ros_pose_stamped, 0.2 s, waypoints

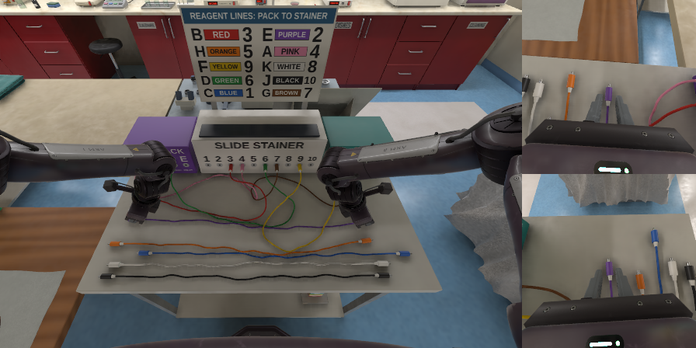R 473 -327 37, 5 -57 -82, -100 -9 1, 24. L 485 397 36, 2 57 -82, 100 -2 1, 24. Base. Head 0 50. Camera 134 1 661, 64 0 -77, 0 -100 0
right_pose: {position: {x: 0.4734, y: -0.3267, z: 0.0371}, orientation: {x: 0.706, y: -0.642, z: 0.219, w: 0.204}}
right_gripper: {position: 0.0241}
left_pose: {position: {x: 0.4846, y: 0.3973, z: 0.0358}, orientation: {x: -0.681, y: -0.669, z: -0.215, w: 0.208}}
left_gripper: {position: 0.0235}
base: {forward: 0.0000, left: 0.0000, turn_left: 0.000}
head: {pan: -0.001, tilt: 0.874}

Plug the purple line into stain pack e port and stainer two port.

right_pose: {position: {x: 0.4733, y: -0.3383, z: 0.0245}, orientation: {x: 0.715, y: -0.632, z: 0.223, w: 0.198}}
left_pose: {position: {x: 0.4848, y: 0.4075, z: 0.0240}, orientation: {x: -0.682, y: -0.667, z: -0.216, w: 0.208}}
base: {forward: -0.0001, left: 0.0000, turn_left: 0.000}
head: {pan: 0.001, tilt: 0.873}
